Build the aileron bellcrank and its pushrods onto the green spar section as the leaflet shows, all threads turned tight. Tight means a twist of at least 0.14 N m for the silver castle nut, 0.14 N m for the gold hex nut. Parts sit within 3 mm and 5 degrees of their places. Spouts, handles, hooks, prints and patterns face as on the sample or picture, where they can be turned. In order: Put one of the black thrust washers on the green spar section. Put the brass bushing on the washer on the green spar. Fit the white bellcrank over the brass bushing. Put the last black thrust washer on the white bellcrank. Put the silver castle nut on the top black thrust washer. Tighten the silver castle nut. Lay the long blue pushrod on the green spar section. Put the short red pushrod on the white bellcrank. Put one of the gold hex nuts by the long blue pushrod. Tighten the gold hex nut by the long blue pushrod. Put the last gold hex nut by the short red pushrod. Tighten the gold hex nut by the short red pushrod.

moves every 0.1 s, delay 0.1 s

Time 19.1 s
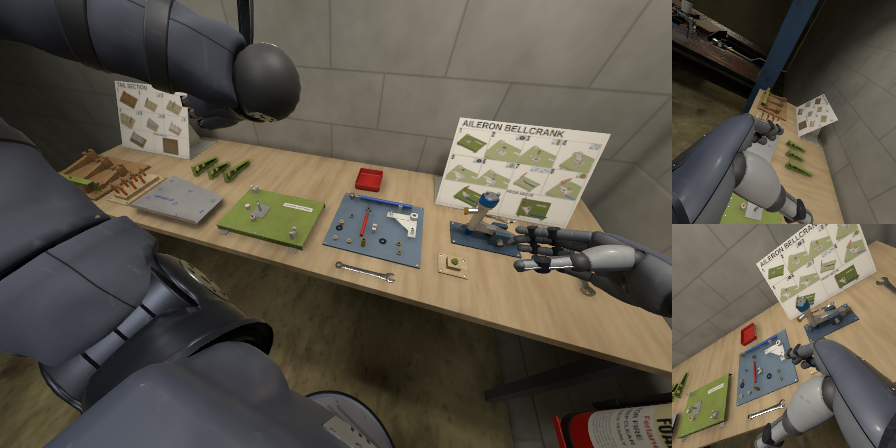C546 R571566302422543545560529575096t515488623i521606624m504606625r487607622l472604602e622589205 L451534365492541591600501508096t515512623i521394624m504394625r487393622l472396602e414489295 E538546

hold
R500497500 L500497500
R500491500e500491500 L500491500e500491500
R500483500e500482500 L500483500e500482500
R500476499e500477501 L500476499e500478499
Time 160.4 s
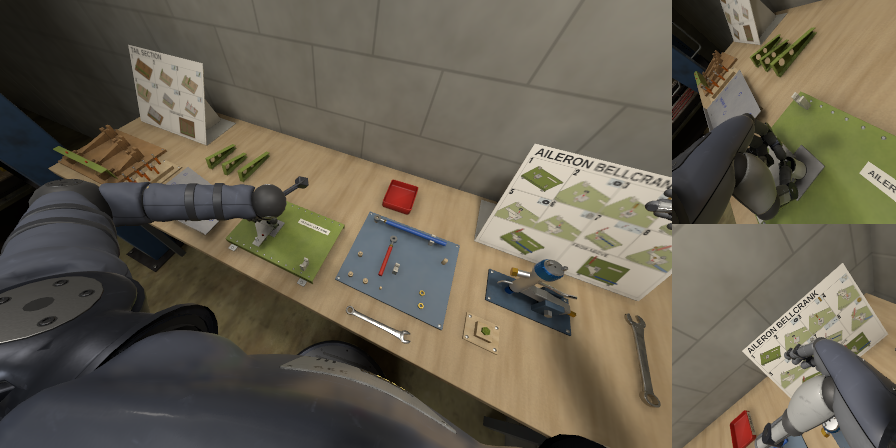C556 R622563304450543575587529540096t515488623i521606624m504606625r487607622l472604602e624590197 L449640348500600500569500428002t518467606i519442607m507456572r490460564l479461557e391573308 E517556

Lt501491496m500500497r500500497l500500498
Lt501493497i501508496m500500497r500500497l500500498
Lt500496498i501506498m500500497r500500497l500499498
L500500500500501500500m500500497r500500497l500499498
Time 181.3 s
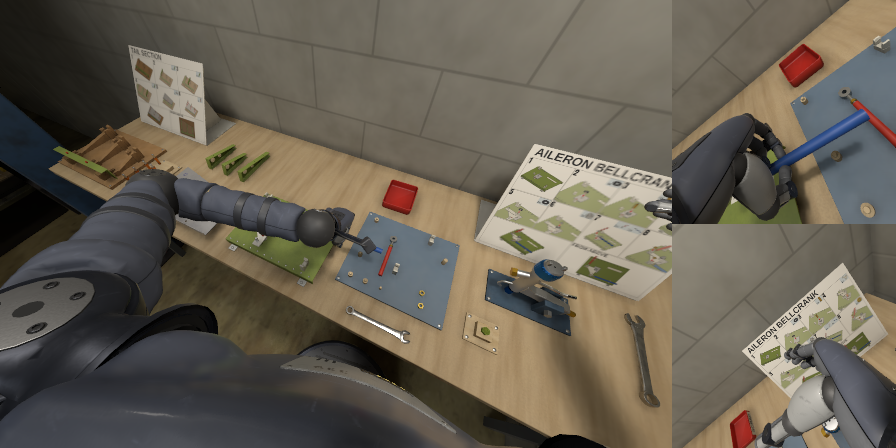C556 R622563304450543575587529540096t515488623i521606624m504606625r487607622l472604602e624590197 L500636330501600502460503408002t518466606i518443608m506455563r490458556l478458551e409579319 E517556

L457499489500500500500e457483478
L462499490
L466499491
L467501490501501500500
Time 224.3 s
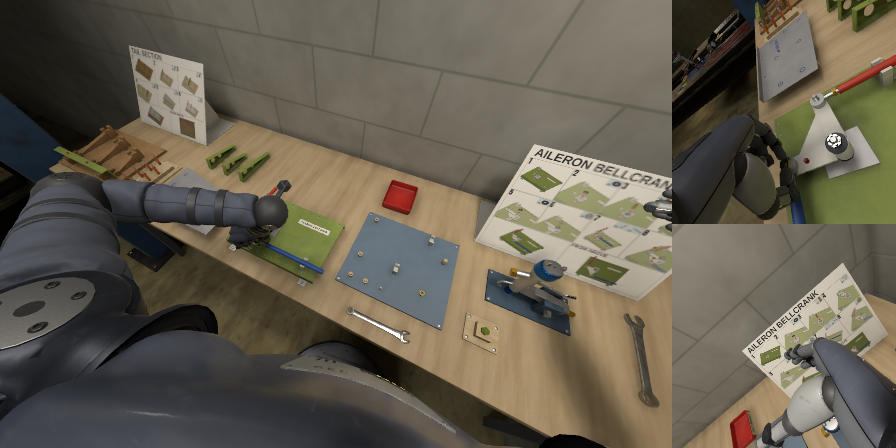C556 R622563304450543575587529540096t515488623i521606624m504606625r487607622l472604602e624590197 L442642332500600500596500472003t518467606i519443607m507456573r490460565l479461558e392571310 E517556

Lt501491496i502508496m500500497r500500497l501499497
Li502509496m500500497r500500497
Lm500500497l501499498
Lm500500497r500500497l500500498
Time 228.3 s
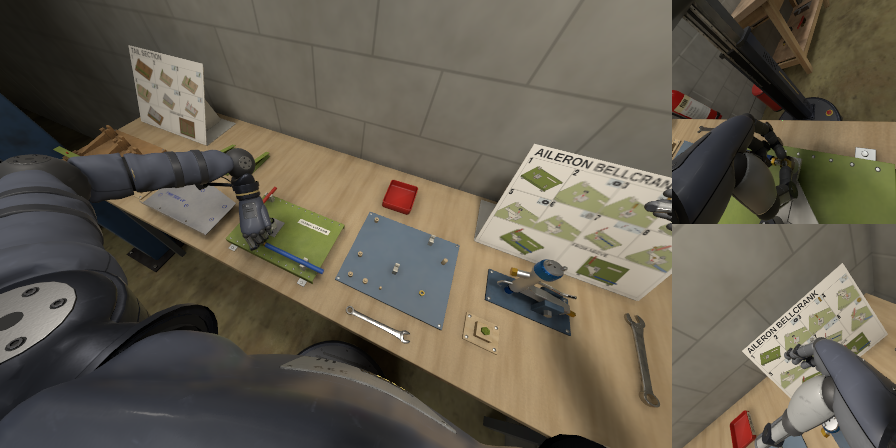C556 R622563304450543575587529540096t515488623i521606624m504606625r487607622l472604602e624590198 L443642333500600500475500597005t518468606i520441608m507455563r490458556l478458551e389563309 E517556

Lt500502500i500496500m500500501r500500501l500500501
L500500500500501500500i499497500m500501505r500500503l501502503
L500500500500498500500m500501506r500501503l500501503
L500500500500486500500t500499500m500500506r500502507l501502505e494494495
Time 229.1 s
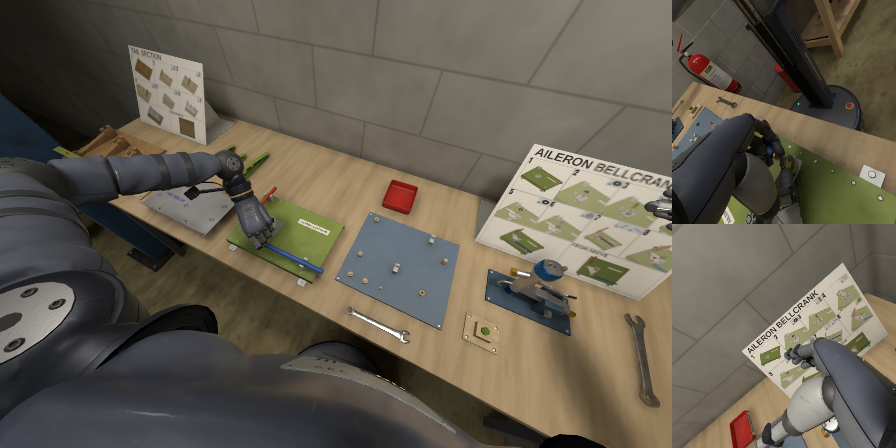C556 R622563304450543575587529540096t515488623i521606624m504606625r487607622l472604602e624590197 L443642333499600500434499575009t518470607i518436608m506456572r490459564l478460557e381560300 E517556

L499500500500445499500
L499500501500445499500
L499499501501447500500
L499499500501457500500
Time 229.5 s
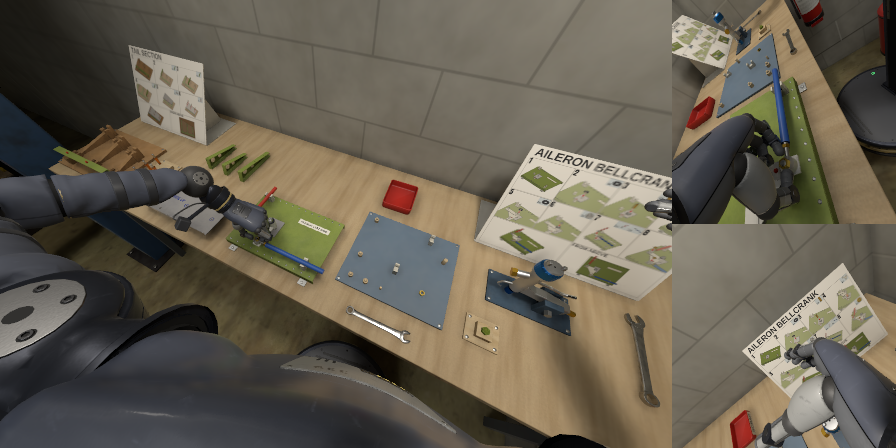C556 R622563304450543575587529540096t515488623i521606624m504606625r487607622l472604602e624590198 L442642334499600499400499504009t518470607i518436608m506456574r490460566l478461559e372555285 E517556

L500499499501468499500
L500500500500474499500
L500500500500475500500
L500500500500476500500
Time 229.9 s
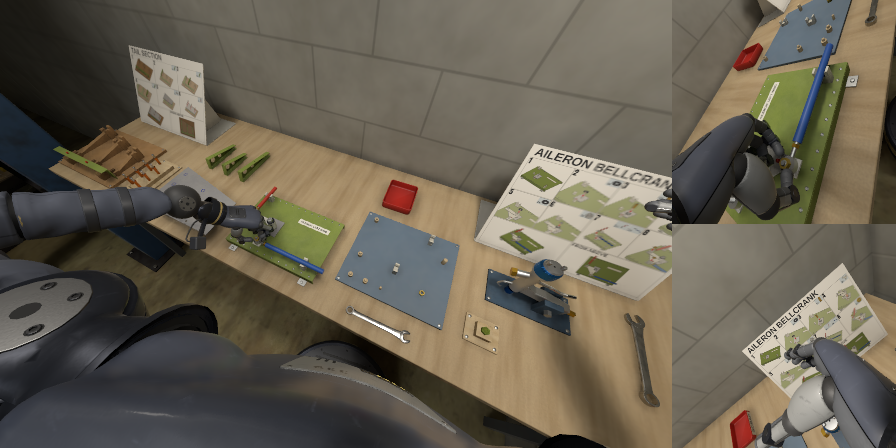C556 R622563304450543575587529540096t515488623i521606624m504606625r487607622l472604602e624590198 L442642334500600499410500457009t518470607i518436608m506456574r490460566l478461559e370552279 E517556

L500500499500477500500
L499500499500478500500
L499500500500478500500
L499500501500478500500
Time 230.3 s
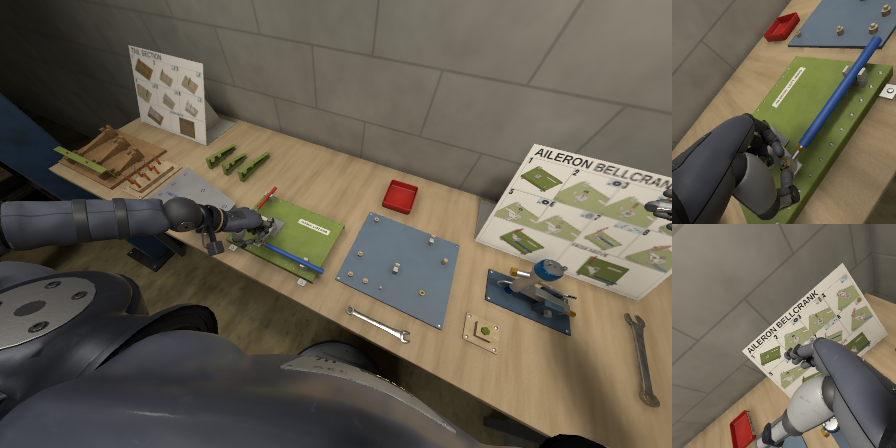C556 R622563304450543575587529540096t515488623i521606624m504606625r487607622l472604602e624590198 L442642333500600499429500430009t518470607i518436608m506456574r490460566l478461559e369551278 E517556

L500500501500474500500
L500500500500469500500
L500499500501465500500
L500499500501460500500
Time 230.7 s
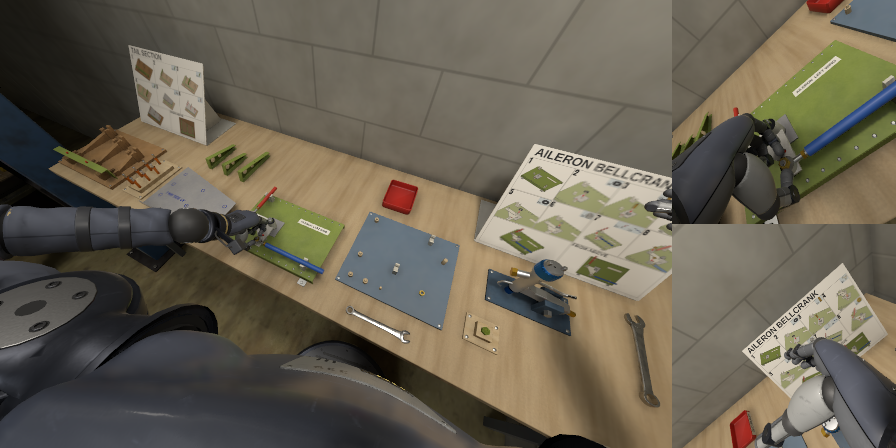C556 R622563304450543575587529540096t515488623i521606624m504606625r487607622l472604602e624590197 L442642333500600499463499407009t518470607i518436608m506456574r490460566l478461559e370553281 E517556

L500500500500452500500e515516534
L500500500500447500500
L500500501500445501500
L500501498499444500500
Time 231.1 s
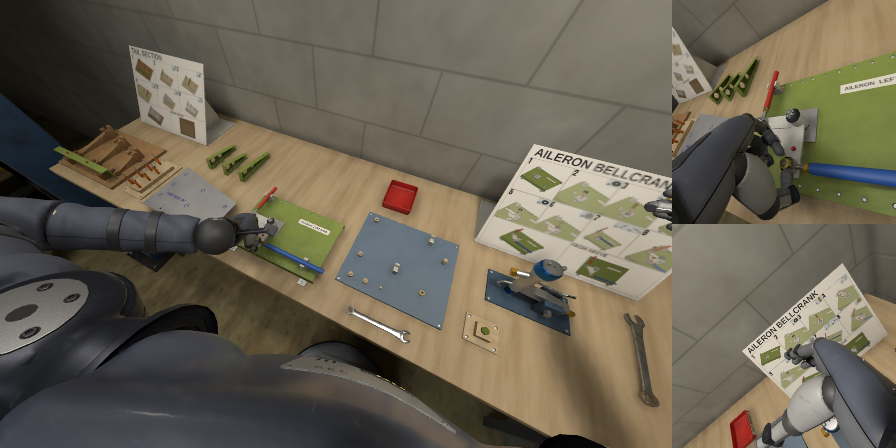C556 R622563304450543575587529540096t515488623i521606624m504606625r487607622l472604602e624590197 L442642333501600500533500405009t518470607i518436608m506456574r490460566l478461559e379562296 E517556

L500500498499445501500e534522539
L500500498499450501500
L501500499499457501500
L501501499499471500500
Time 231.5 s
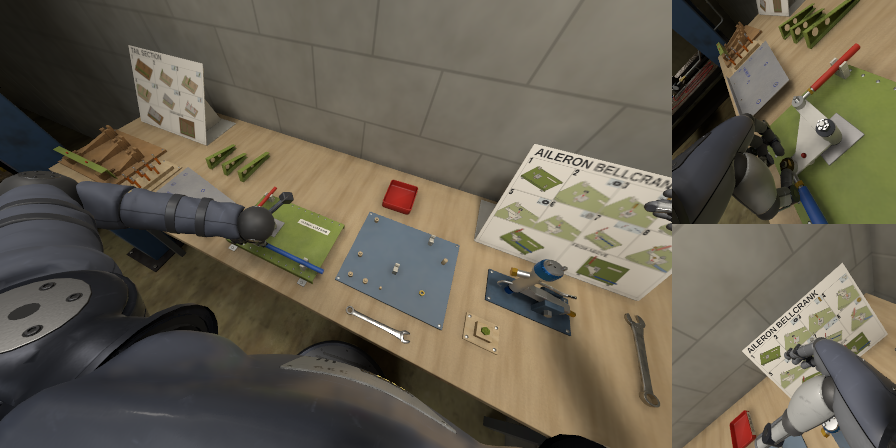C556 R622563304450543575587529540096t515488623i521606624m504606625r487607622l472604602e624590197 L441642333501600501589500455009t518470607i518436608m506456574r490460566l478461559e390570309 E517556

L501500500499487500500
hold
L500500499
Lt499495500i500505500
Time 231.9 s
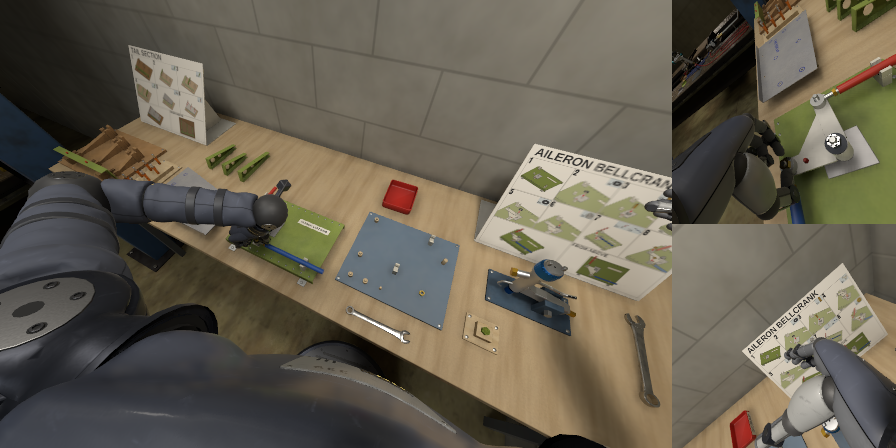C556 R622563304450543575587529540096t515488623i521606624m504606625r487607622l472604602e624590198 L442642332500600500596500472009t518470607i518436608m506456574r490460566l478461559e392571310 E517556

L500500500500500500500
Li501505500
L500500500t500499500i501505500
Lt501503500i501505500
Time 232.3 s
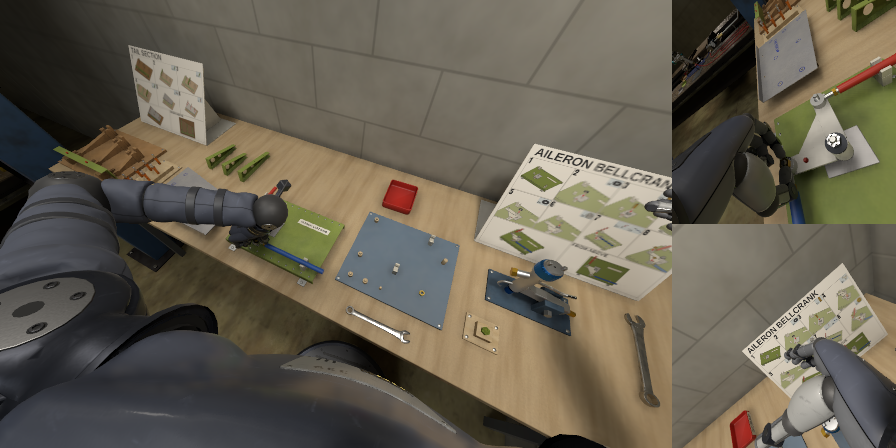C556 R622563304450543575587529540096t515488623i521606624m504606625r487607622l472604602e624590197 L442642332500600500596500472002t517466607i518441608m506456574r490460566l478461559e392571310 E517556

Lt501501499i500502499
Lt501496497i501504497m500500498r500500498l501500499
Lt500492496i501507495m500500497r500500497l501500497
Lt500492496m500500497
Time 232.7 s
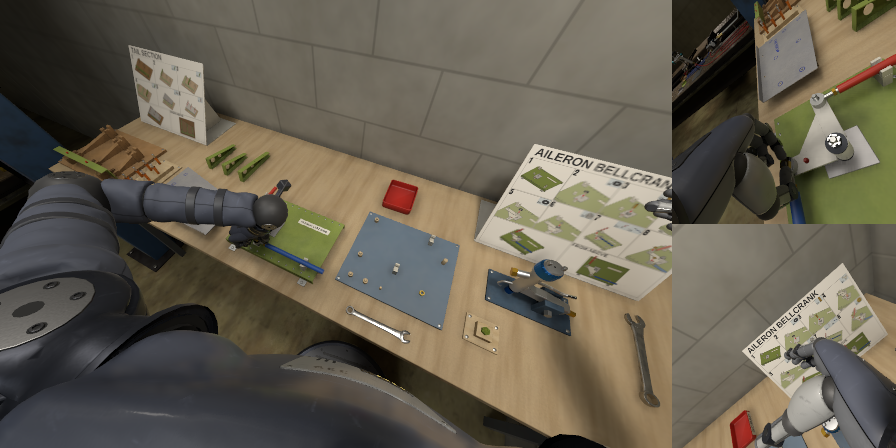C556 R622563304450543575587529540096t515488623i521606624m504606625r487607622l472604602e624590198 L442642332500600500596500472002t518467606i519443608m506456572r490460564l479461558e392571310 E517556

Lt501491496i502509495m500500497r500500497
Lm500500497r500500497l500500498
Lm500500497l500500498
Lm500500497r500500497l500499498
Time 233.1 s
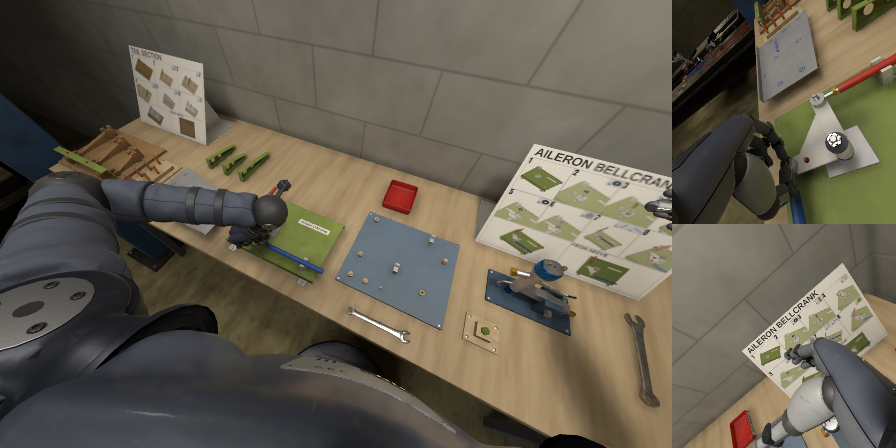C556 R622563304450543575587529540096t515488623i521606624m504606625r487607622l472604602e624590198 L442642332500600500596500472002t518466606i521443608m506456568r490460561l479460555e392571310 E517556

L500501501500508500500
L500501501500521500500i500509495m500500497r500499497l500499498
L499501501500535500500
L499501502500547500500m500500497l500499498e476482478
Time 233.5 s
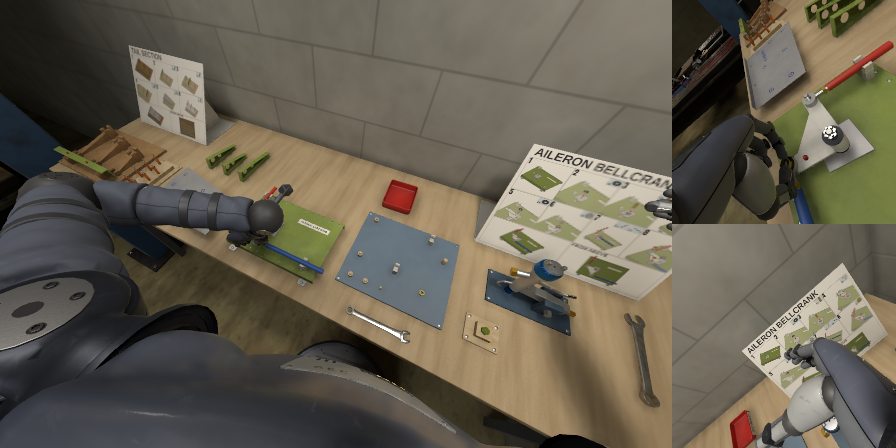C556 R622563304450543575587529540096t515488623i521606624m504606625r487607622l472604602e624590198 L442642333500600500584500446002t518466606i520443608m506456565r490459558l478459553e388569307 E517556

L499501502500553500500m500499498r500499498
L500501502500555500500
L500501501500555500500
L500501501500556500500r499498499l500500499
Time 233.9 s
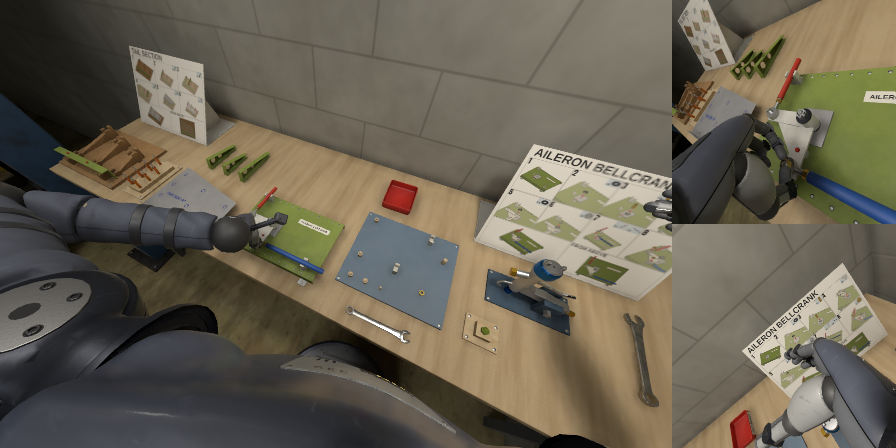C556 R622563304450543575587529541096t515488623i521606624m504606625r487607622l472604602e624590198 L442642333500600500520500402002t518466606i520443608m506455563r490458556l478458551e376559292 E517556

L500501501500551500500
L500501500500543499500
L500501500500538499500
L500501500500533499500
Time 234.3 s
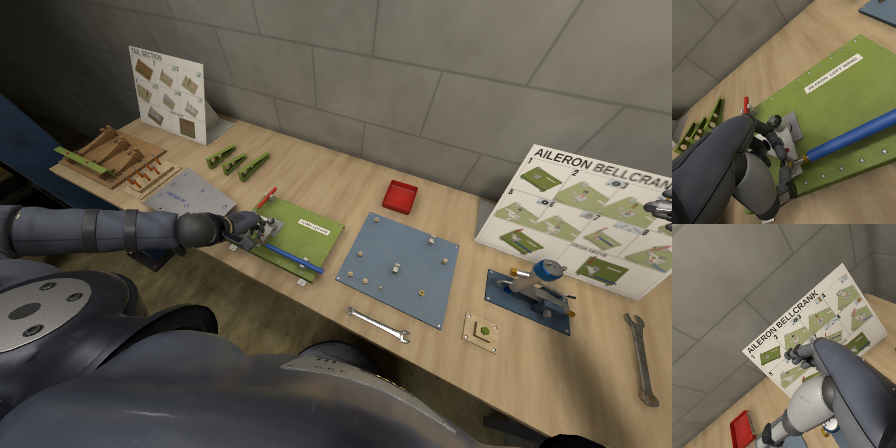C556 R622563304450543575587529540096t515488623i521606624m504606625r487607622l472604602e624590197 L442642333500600500455499411002t518466606i520443608m506455563r490457556l478458551e370552279 E517556

L500501500500527499500
L500501500500523500500
L500501500500522500500
L500501500500522500500
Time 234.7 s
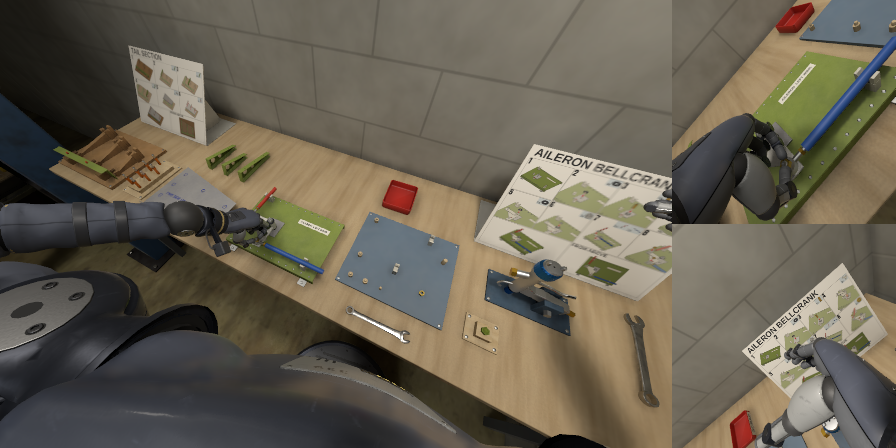C556 R622563304450543575587529540096t515488623i521606624m504606625r487607622l472604602e624590197 L442642333500600500425500434002t518466606i520443608m506455563r490457556l478458551e369551278 E517556

L500501501500522500500
L500501500500524500500
L500501500500525500500
L500501500500525500500
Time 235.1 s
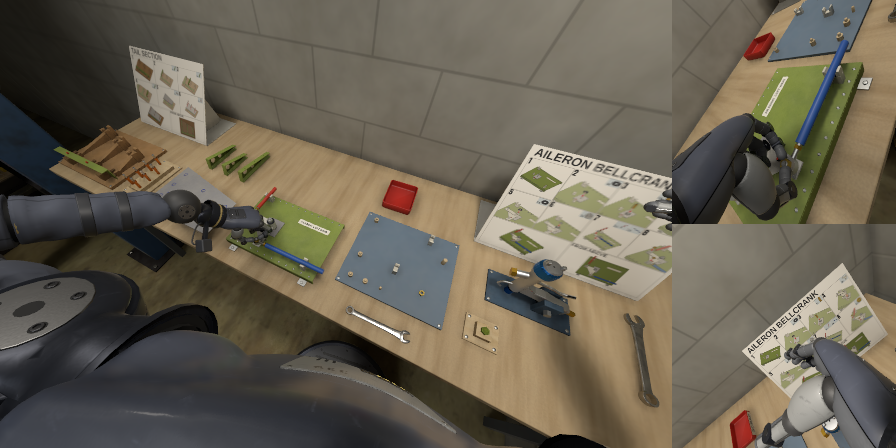C556 R622563304450543575587529540096t515488623i521606624m504606625r487607622l472604602e624590197 L442642333500600500407500463002t518466606i520443608m506455563r490457556l478458551e370553281 E517556

L500501500500528500500t502491495
L501501500500538500500
L501501499500549500500e515511532
L501501499500554500500
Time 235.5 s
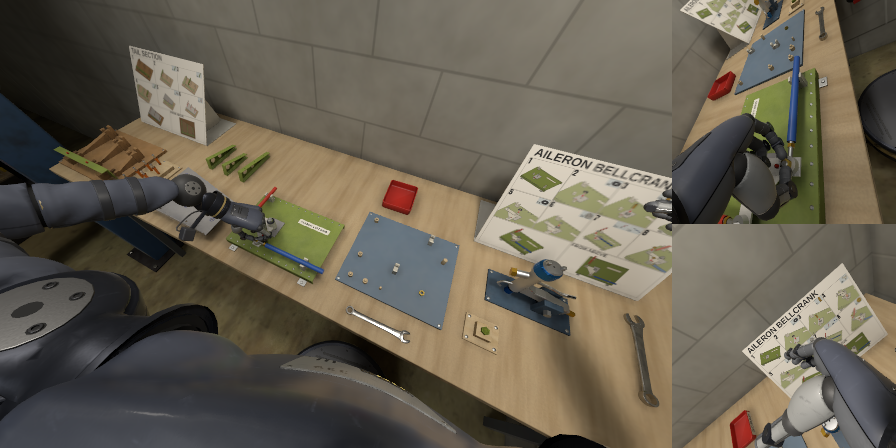C556 R622563304450543575587529540096t515488623i521606624m504606625r487607622l472604602e624590198 L443642333500600500401500517002t518466606i520443608m506455563r490457556l478458551e374556289 E517556

L501500499500556500500
L501500499500556500500
L500501499500554501500
L500501499500547501500e525504530
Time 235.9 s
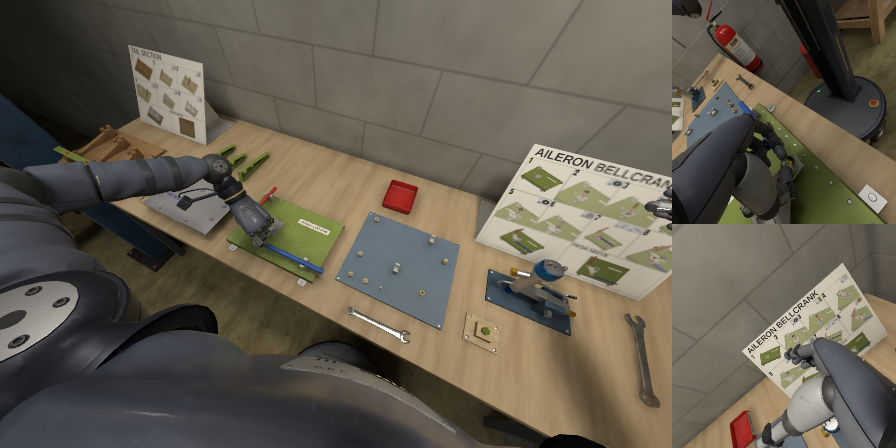C556 R622563304450543575587529540096t515488623i521606624m504606625r487607622l472604602e624590197 L443642333501600500444500583002t518466606i520443608m506455563r490457556l478458551e384561304 E517556

L500500499500537501500t501493497i500507497
L500500500500521501500t501498499i500502499
Lt500501500i500499500
L499501500t500503500i501498500
